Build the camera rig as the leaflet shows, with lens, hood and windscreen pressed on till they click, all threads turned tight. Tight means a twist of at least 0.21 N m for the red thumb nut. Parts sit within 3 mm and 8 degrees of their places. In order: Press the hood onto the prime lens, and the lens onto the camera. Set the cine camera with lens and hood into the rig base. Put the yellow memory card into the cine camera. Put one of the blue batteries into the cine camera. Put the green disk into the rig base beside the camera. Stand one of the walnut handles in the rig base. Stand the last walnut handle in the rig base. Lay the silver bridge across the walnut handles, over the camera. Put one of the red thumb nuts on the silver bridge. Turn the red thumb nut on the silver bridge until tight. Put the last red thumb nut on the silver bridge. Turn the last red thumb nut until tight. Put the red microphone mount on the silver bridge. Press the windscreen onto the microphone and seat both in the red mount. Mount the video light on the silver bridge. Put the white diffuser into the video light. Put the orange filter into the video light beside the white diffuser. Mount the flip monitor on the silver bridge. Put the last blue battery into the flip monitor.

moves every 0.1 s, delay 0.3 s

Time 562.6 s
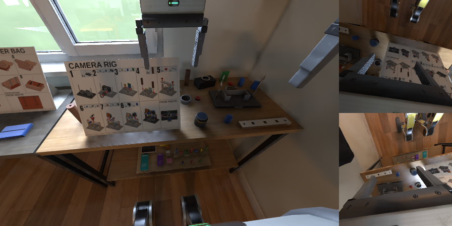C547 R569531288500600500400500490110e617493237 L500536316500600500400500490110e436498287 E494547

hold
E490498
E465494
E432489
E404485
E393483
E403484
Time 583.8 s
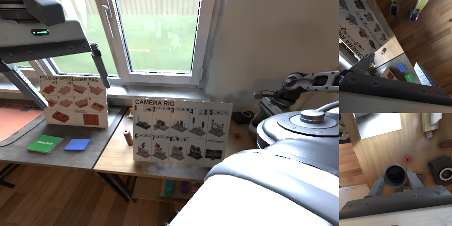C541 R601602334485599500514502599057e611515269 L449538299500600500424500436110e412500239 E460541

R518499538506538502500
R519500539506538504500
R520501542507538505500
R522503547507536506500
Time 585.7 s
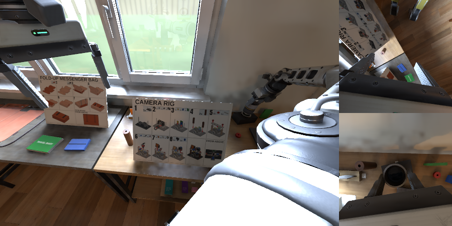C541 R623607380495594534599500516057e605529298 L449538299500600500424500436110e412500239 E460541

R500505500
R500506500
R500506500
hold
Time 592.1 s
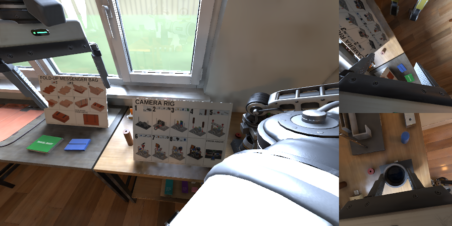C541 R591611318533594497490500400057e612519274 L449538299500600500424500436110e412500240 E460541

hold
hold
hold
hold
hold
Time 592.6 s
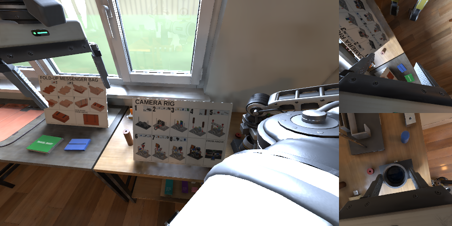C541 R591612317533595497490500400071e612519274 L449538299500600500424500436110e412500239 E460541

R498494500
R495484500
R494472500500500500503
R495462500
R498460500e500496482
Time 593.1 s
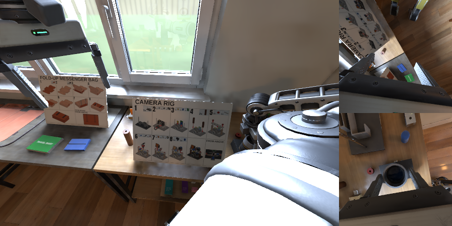C541 R590611317532595497490500400071e612519274 L449538299500600500424500436110e412500239 E460541

R499465500
R500476500
R500490500
hold
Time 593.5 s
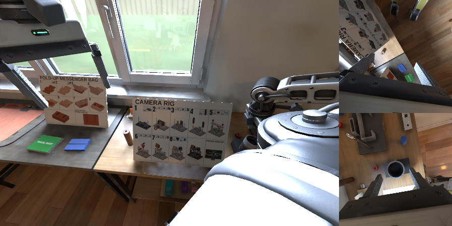C541 R588596318532595497490500400074e612516267 L449538299500600500424500436110e412500239 E460541

hold
hold
hold
B500500495
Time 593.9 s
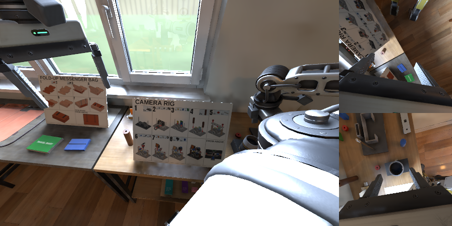C541 R588590317532595497490500400074e612515265 L449538299500600500424500436110e412500239 E460541

B500500487
B500500478
R501500500 B500500469
L501500500 B500500460
B500500452
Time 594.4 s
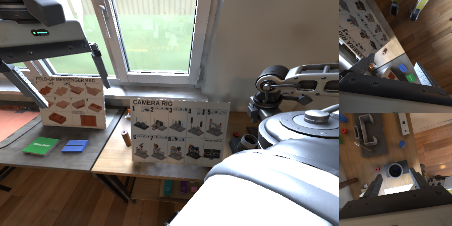C541 R588590318532595497490500400074e611515266 L449538299500600500424500436110e412500239 E460541

R501500499 B500500445
B500500438
B500500433
L501500501 B500500429
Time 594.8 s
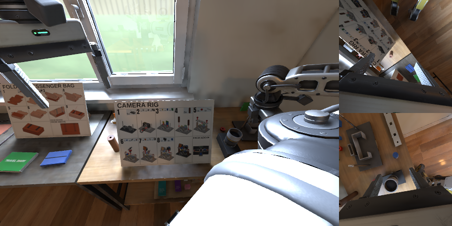C541 R588590317532595497490500400074e611515267 L449538299500600500424500436110e412500237 E460541

B500500425
B500500422
B500500421
B500500420
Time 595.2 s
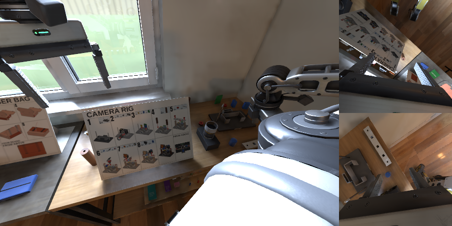C541 R589590317532595497490500400074e610515267 L449538300500600500424500436110e412500237 E460541

B500500421
B500500423
B500500426
B500500429
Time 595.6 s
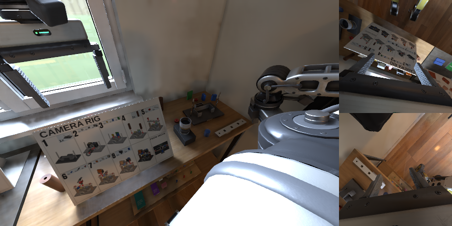C541 R589590317532595497490500400074e610515267 L449538300500600500424500436110e412500237 E460541

B500500434
B500500440
B500500447
L499500499 B500500455
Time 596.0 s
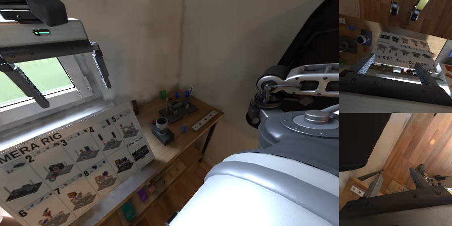C541 R588590317532595497490500400074e610515267 L449538300500600500424500436110e412500237 E460541

B500500463
B500500471
R499500501 B500500479
B500500489
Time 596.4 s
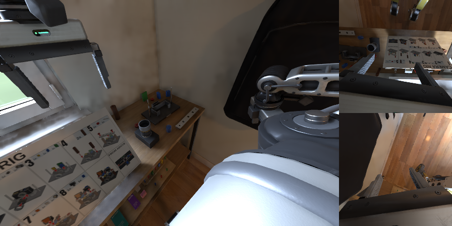C541 R588590317532595497490500400074e612515264 L449538300500600500424500436110e412500240 E460541

L499500500
hold
hold
L500500500
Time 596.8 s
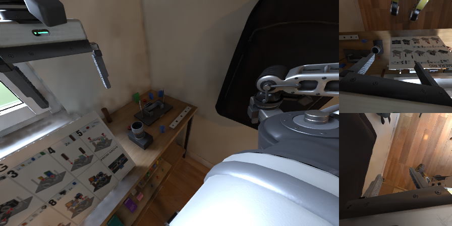C541 R588590318532595497490500400074e612515264 L449538299500600500424500436110e412500239 E460541

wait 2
R488502504
R473504508499499501500
R457507513494495505500
R446509516490491508500
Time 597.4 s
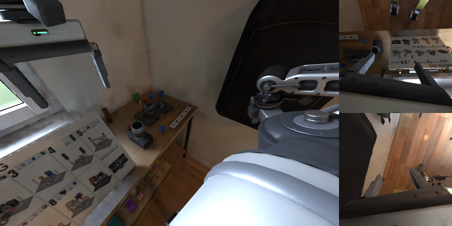C541 R588590318532595497490500400074e612515265 L449538299500600500424500436110e412500239 E460541

R440510517488488511500
R439510516486485514500
R439509515486484517500
R438509515487484518500
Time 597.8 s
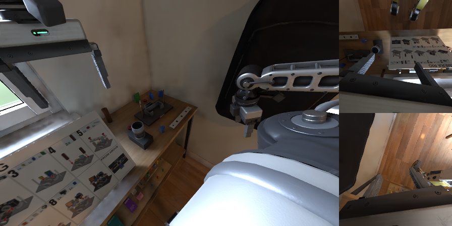C541 R574592322528596493496494400074e610520283 L449538299500600500424500436110e412500239 E460541

R438508516487483520500
R438508516488482522500
R438508516490483523500
R438508516491484523500
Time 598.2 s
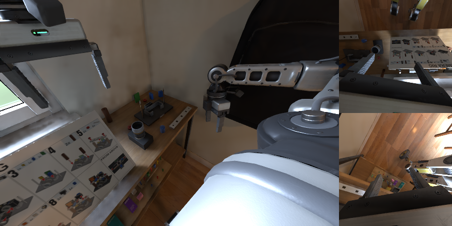C541 R544597330507597475525474407074e600532306 L449538299500600500424500436110e412500239 E460541

R438508517492485523500e460520527
R439507517494486523500
R440507517496488523500
R440508517497489521500
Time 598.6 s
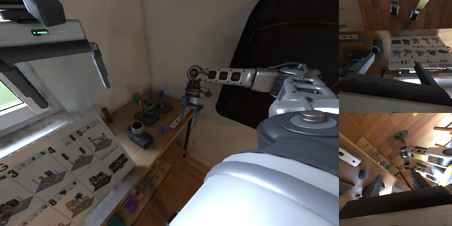C541 R516600337484589457557473423074e584543321 L449538299500600500424500436110e412500239 E460541

R440508518498492517500
R443507518499494513500
R455506515500497508500
R468505511
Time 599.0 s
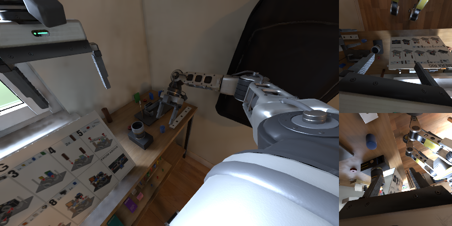C541 R489604344466576445578490438074e564552330 L449538299500600500424500436110e412500239 E460541

R484503506
hold
hold
hold
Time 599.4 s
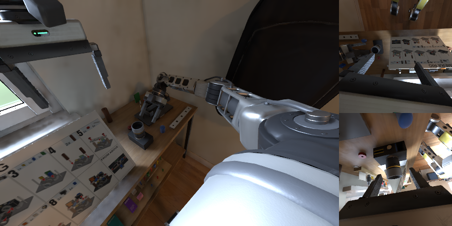C541 R468606350459570441582500443074e542557333 L449538299500600500424500436110e412500239 E460541

hold
hold
hold
R496507495
R492514490
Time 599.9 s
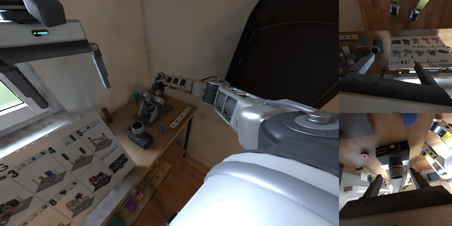C541 R467607351459571442582500442074e541557333 L449538299500600500424500436110e412500239 E460541

R489519485
R487521483500501500500
R487522481
R487521482
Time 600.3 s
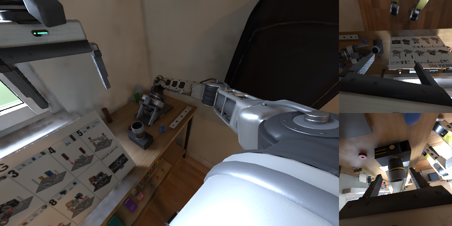C541 R466610349459571442582500442074e541559332 L449538299500600500424500436110e412500239 E460541

R489518486
R492514489
R496507494
hold
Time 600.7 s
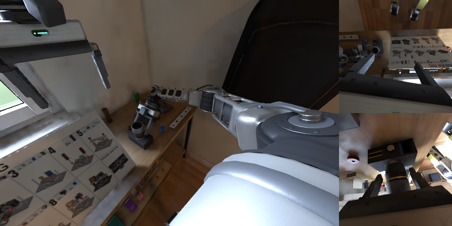C541 R460619341459571442581500442074e539563331 L449538299500600500424500436110e412500239 E460541

hold
R501500501500500500472
hold
R500500500
hold
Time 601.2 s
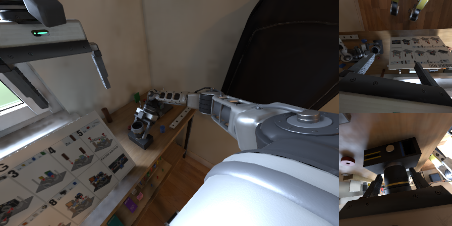C541 R458623338459571443581500442074e538565330 L449538299500600500424500436110e412500239 E460541

hold
hold
hold
hold
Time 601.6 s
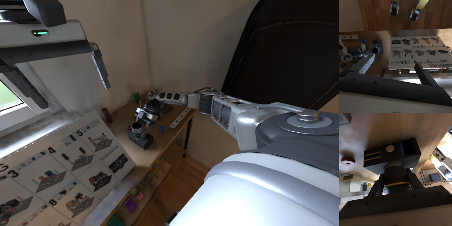C541 R458623338459571443581500442055e538565330 L449538299500600500424500436110e412500239 E460541

R501489501
R503476504501499501500
R508461515508496506500
R515454525515493511500
R519454529522490514500
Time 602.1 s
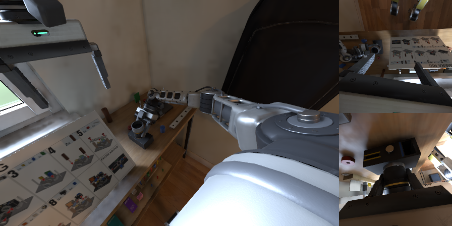C541 R458620338459571443581500442055e539565330 L449539299500600500424500436110e412500239 E460541

R520458527528487515500
R520461525531485515500
R522467524531485513500
R526478524532485510500
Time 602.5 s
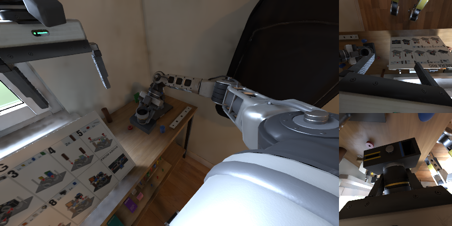C541 R465602348453578458586528456055e549556332 L449538299500600500424500436110e412500239 E460541

R527488525533484508500
R520495533533484505500
R511498541533484503500
R504500546534484501500
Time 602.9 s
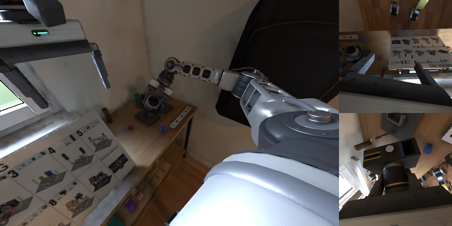C541 R476590359446583486584554498055e565549330 L449539299500600500424500436110e412500239 E460541

R502504546534484499500
R501515543534485497500
R501528538534486494500e495508501
R500541529531487493500e494513500
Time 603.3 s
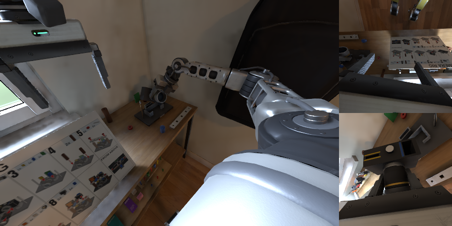C541 R480591378443581514577545545055e571548328 L449539299500600500424500436110e412500239 E460541

R500547519527489493500e494516499
R501543509516494496500
R500530502
R500515500501500500500
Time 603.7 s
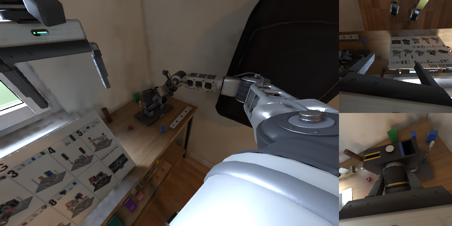C541 R480602392445574538568513572055e568552328 L449538299500600500424500436110e412500239 E460541

hold
hold
R500498499
hold
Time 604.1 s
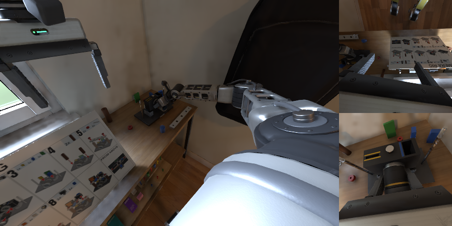C541 R481616394446571545564500577055e566557328 L449538299500600500424500436110e412500239 E460541

R500498500501500501500
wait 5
R500497499
hold
hold
hold
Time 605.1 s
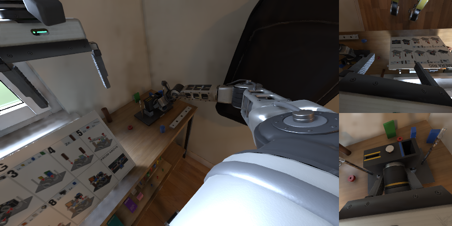C541 R480616394446571545564500577055e566557328 L449538299500600500424500436110e412500239 E460541

R499501500501500502500
R499504499
R499505499
R500503500
R500503500501500501500
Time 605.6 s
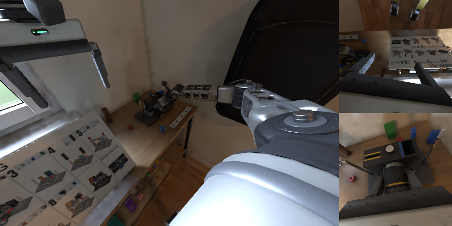C541 R480617394445570545564500577055e566557328 L449538299500600500424500436110e412500239 E460541

R500503499
R500501499
hold
hold
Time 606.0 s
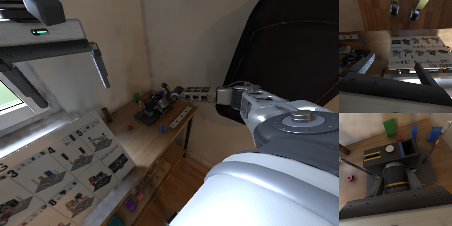C541 R480619394445570545564500577055e565558328 L449538299500600500424500436110e412500239 E460541

R500504500
R500510500
R501513499
R501511500
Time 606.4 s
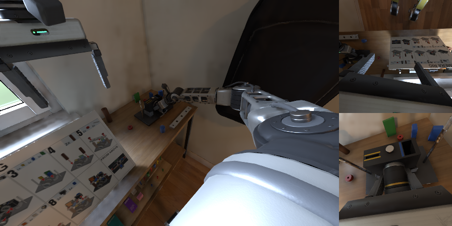C541 R480620394445570545564500577055e565559328 L449538299500600500424500436110e412500239 E460541

R501509500499500499500
R500507499498500498500
hold
R501502499
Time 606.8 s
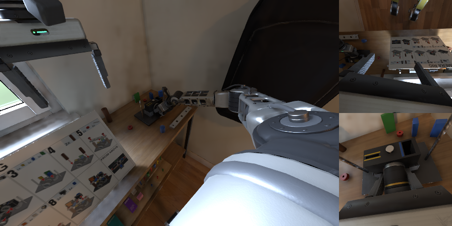C541 R480626394445570545564500577055e563561327 L449538299500600500424500436110e412500239 E460541

hold
hold
R501503499499500498513
hold
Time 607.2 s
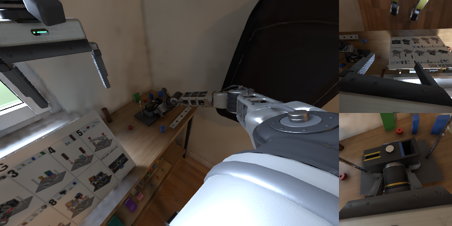C541 R480628394446571545564500577055e562562328 L449538299500600500424500436110e412500239 E460541

hold
hold
hold
hold
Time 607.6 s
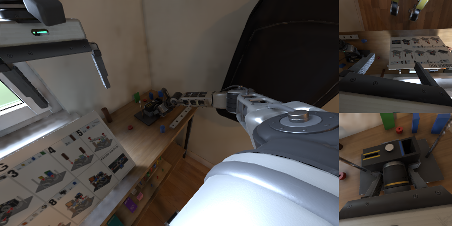C541 R480628394447572544564500577068e562562328 L449538299500600500424500436110e412500239 E460541

R501498499
R505492495
R511485491
R515480488
R517478487
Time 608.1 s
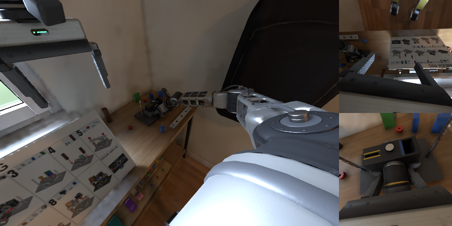C541 R480628393447572544564500577068e562562328 L449538299500600500424500436110e412500239 E460541

R517477486
R516474487499500500493
R510463492496501497500
R505453496492502493481
